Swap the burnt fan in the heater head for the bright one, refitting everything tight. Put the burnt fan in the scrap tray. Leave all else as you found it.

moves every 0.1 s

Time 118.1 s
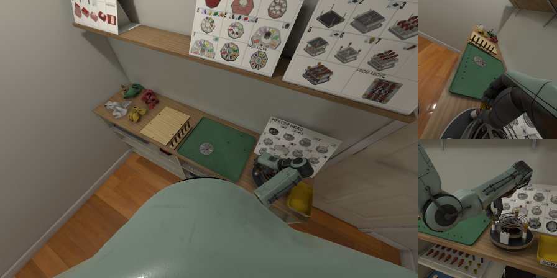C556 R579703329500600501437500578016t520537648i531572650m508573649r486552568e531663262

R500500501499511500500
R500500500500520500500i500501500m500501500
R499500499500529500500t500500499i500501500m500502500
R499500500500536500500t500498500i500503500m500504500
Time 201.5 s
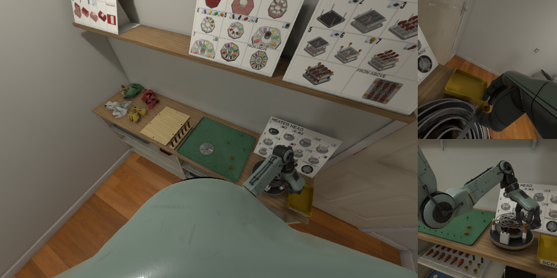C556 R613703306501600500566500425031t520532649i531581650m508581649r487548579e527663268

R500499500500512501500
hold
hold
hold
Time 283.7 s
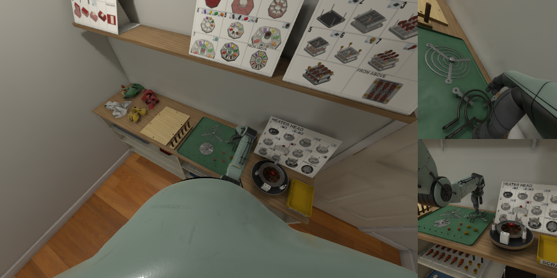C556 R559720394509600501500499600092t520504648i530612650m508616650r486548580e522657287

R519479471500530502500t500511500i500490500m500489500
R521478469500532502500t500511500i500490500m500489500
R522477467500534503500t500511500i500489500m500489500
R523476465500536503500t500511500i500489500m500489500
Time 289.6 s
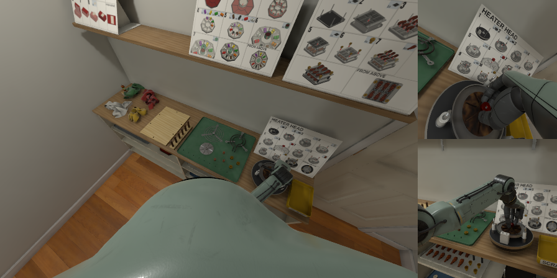C556 R602714327500600499567500575019t520536648i531574650m508574650r486550568e516668253

R501500499501470501500t499514496r500502499
R501500500500469501500
R501500500500467500500
R500500500500465500500
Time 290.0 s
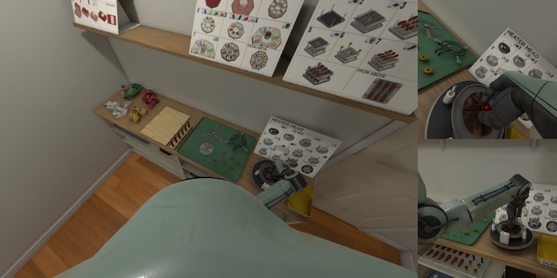C556 R603714327501600500525500597019t520536648i531574649m508574650r486552567e525666256

R501500500500463501500
R501500500500461501500
R501500500500460501500
R501500500499461501500
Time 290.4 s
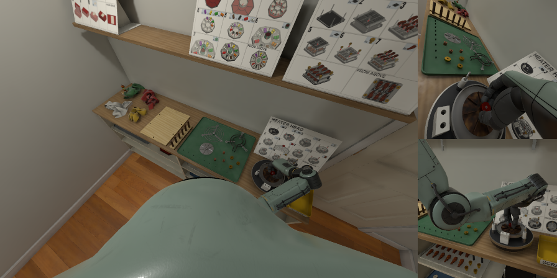C556 R603714327501600501467500595019t520536648i531573649m508574650r486552567e540660262

R501499500499466501500
R500499500499473501500
R500499500500485501500
R500499500500495500500
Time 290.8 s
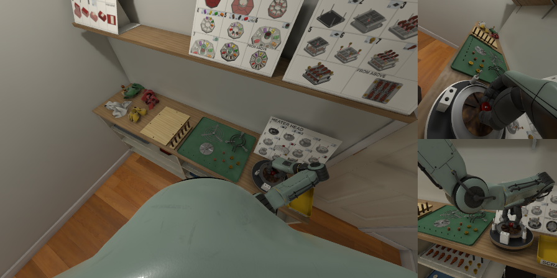C556 R602714327500600501434499575019t520536648i531573649m508574650r486552567e550654268

R500500500499499500500
Rt499511497i499494498
Rt499509498i499495499m499495498
Rt499507498i499496499m499496498
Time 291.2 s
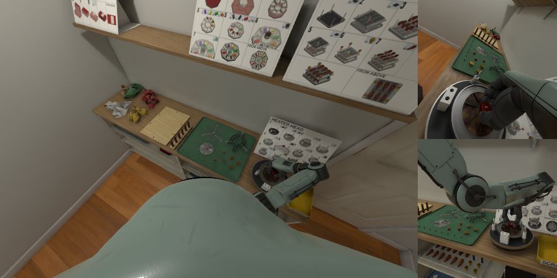C556 R602714327500600500433500574020t520535649i531574650m508574650r486552567e551653268

Rt500503499i500498499m500498499
R500500500500502500500t500501500i500500499m501500500
R500500500500510500500t500499500i500501500m501501500
R500500500500519500500m500501500
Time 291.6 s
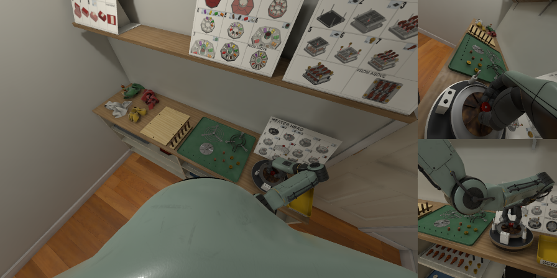C556 R602714327500600500441500581023t520534649i531575649m509575650r486552567e549654267

R500500500500529500500t500499500i500501500m500501500
R500500499500536500500t500498500i500503500m500502500
R499500499500539499500t500496500i500504500m500504500
R499500500500540499500t500497500i500504500
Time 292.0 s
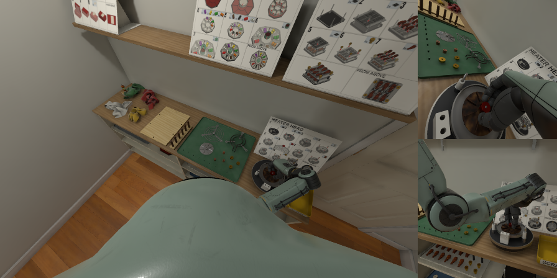C556 R603714327500600499491501600029t520531649i531578650m509579650r486552567e536662260

R499500500501539499500t500499500i500503500m500503500r500499502
R500501500501537499500m500502500r500498506
R500501500500534499500
R500500500500532499500r500499506
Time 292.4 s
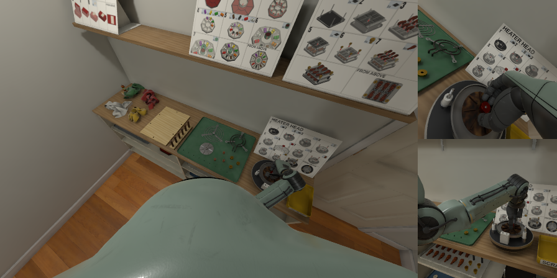C556 R603714327500600500544500590031t520530649i531581650m509581650r486550573e522667255

R499500500500530499500i500501500r500499506
R499500500500529500500r500499506
R500500501500529500500r500499504
R500500501500528499500
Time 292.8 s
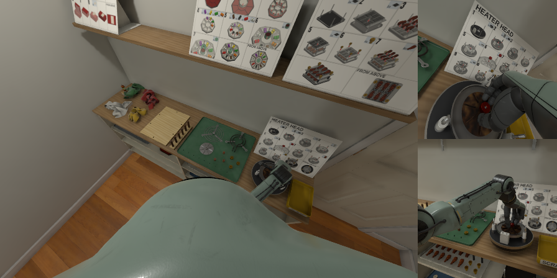C556 R603714327499600500579500561032t520531649i531582650m509581650r487549579e515668253

R499501500499528499500
R499501500499528499500
R500500500500529500500
R500500501500531500500
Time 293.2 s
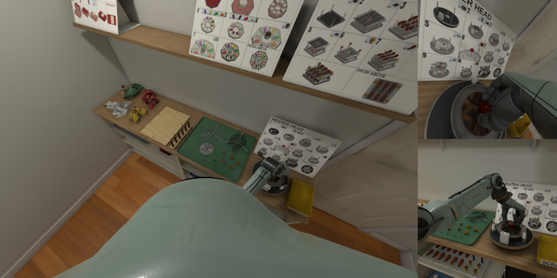C556 R603714327500600501598500522032t520531649i531582650m509581650r487549579e514668255

R500500501499532500500
R500500501499533500500
R500501500499535500500
R499500500499537501500
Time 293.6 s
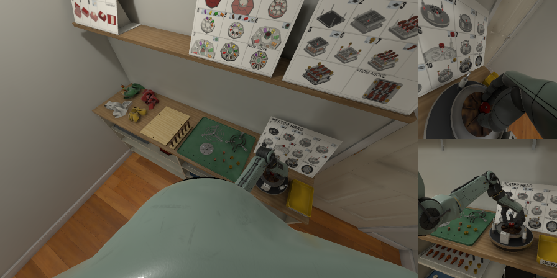C556 R603714327501600501595500470032t520531649i531582650m509581650r487549579e518666263

R499500501499538501500
R500500501499534501500
R500500501499527501500
R500499500499517501500
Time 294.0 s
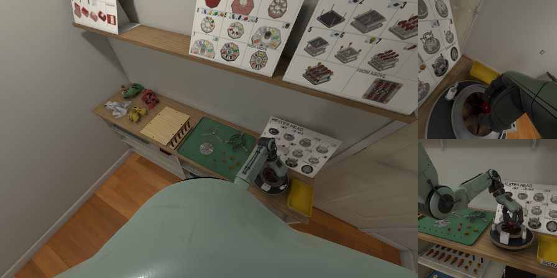C556 R602714327501600500572500431032t520531649i531582650m509581650r487549579e525661275

hold
hold
hold
Rt500501500m500499500
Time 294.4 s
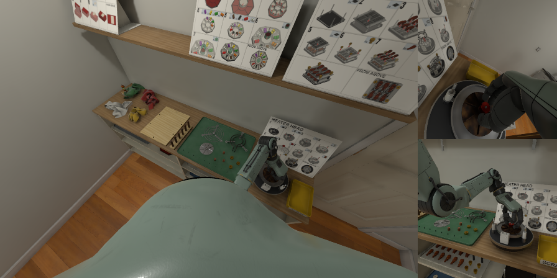C556 R603714327500600500570500429032t520531649i531582650m509581650r487549579e527660277

Rt500505500i500497500m500495500
Ri500496500
R500500500500499500500t500505500m500495500
Rt500499500i500496500m500495500
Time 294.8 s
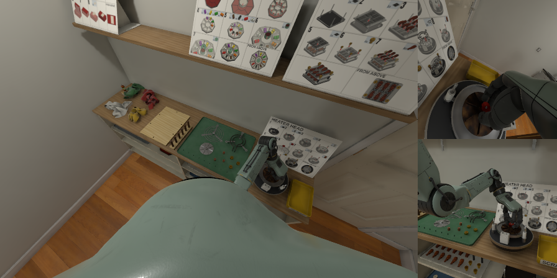C556 R603714327500600500571500429024t520534649i531578650m509576650r487549579e527660277

Rt500499500i500496500m500495500
Rm500499500
R500501500500498500500i500496500
R500500500500489500500i500496500
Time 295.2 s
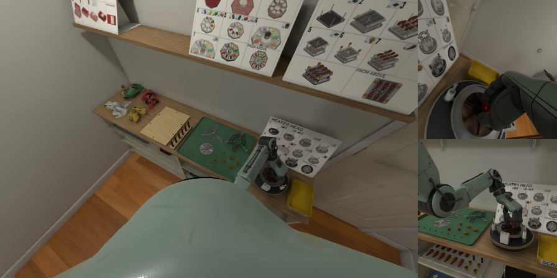C556 R603714327500600500573500432023t519533649i531574650m509575650r487549579e526661277

R499500500500479500500t500504499i499500500m499497499
R499500500501470500500t501509498i499498499m499495498r500500499
R499500500501464500500t501514497i499495498m499493497r500500496
R499500500500463499500t501514497i499493498m500493497
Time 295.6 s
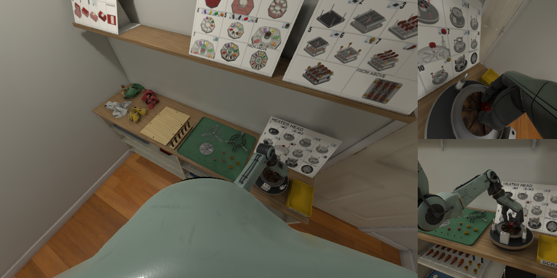C556 R603714327499600500596501473018t521536648i531574650m508573650r487549577e520665267

R500500500500463499500t500513497i499493498m500492497r500500496
R500500500501465500500r500500497
R500499500501467500500r500500497
R500499500501469499500t499512496r500501497
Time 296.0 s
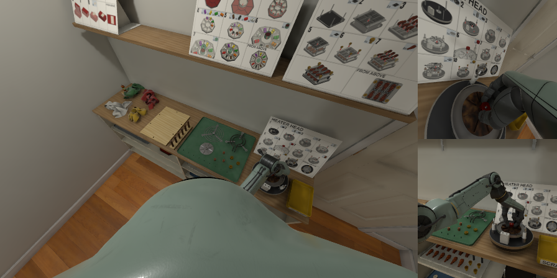C556 R602714327500600499597501524018t521536649i531574650m508573650r487549573e514668257

R500500500501470499500
R500500500501471500500r500501497
R500500500501472500500
R500500500500472500500r500501497
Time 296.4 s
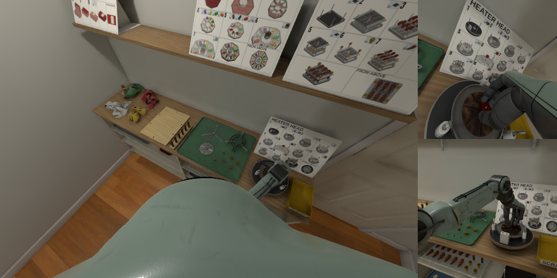C556 R603714327500600500577500563018t520536648i531573650m508572650r487550569e514668253

R500499500500472500500
R500500500500471500500
R500500500500470501500
R500500499500469501500
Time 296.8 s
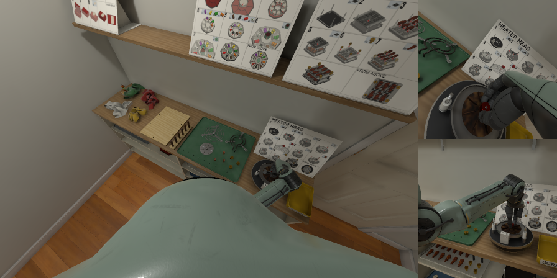C556 R603714327500600500542500591018t520536648i531573650m508572650r487551568e520667254

R500500499500467500500
R500500500500465500500
R500500500500463501500
R500500499500461501500
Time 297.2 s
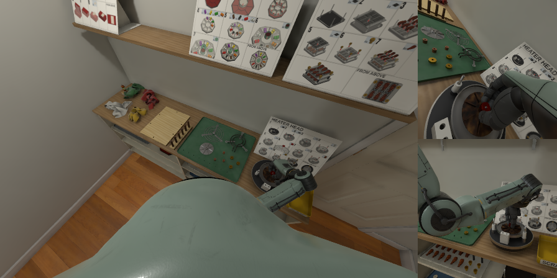C556 R603714327501600501489499599018t520536648i531573650m508572650r487551568e532664258

R500500500499461501500
R500500500499462501500
R500500500499466500500
R500499500499473500500t498513497m500494498r500501499
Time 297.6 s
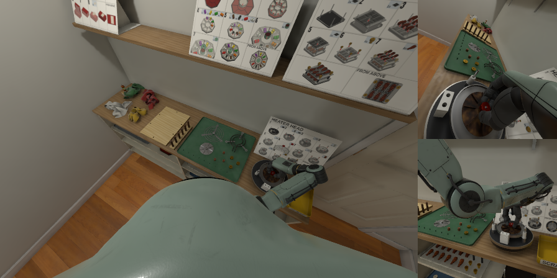C556 R602714327500600501440500580018t520536648i531573650m508572650r487551568e547656266

R500499499499485501500
hold
hold
R500500500t499508498i499496499m500495498
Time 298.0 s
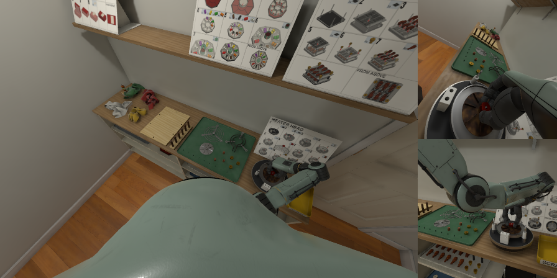C556 R603714327499600500433499574018t519536648i531573650m508573650r486552567e551653268

R500500500500502499500t500503499i500499499m500498499
R500500500500510499500t501500500i500501500m500501500
R500500500500520500500t500499500
R500500500500530500500i500501500
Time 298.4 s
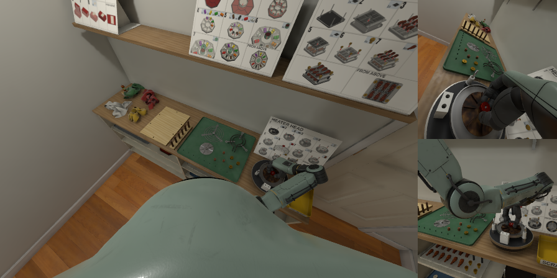C556 R603714327500600500451500587021t519534649i531575650m508574650r486552567e547656266

R500501499500537500500t500499500m500501500
R499501499500539500500t501498500i500502500m500503500
R499500500500539500500t501495500i499506500m500507500r500499503
R499500500500539499500i499506500m500508499r500498506
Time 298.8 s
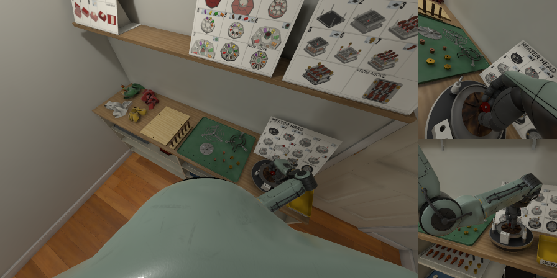C556 R603714327499600500507501600029t519531649i531579650m508579650r487551569e532664258

R499500500500537499500t500498500m500505499r500499506
R499501500500534499500t500501500i500501500m500501500r500499507
R500501500500532499500r500499506
R500500500500530499500r500499505
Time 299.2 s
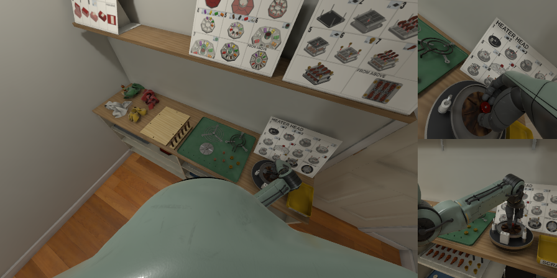C556 R603714327499600500555501583032t520531649i531581650m508582650r487549577e519667254

R499500500500529499500r500499503
R499500500500529499500
R500501501500529499500
R500501501500528500500
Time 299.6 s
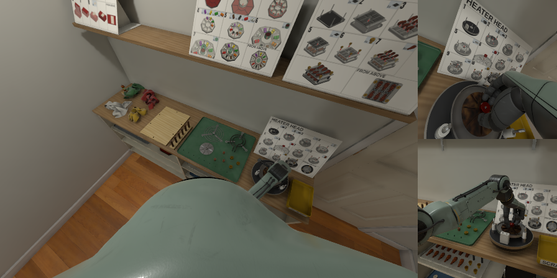C556 R603714327500600501586500551032t520531649i531581650m508582650r487548579e514668253

R499500500499528500500
R499500500499529500500
R500500500499530500500
R500500500499532500500
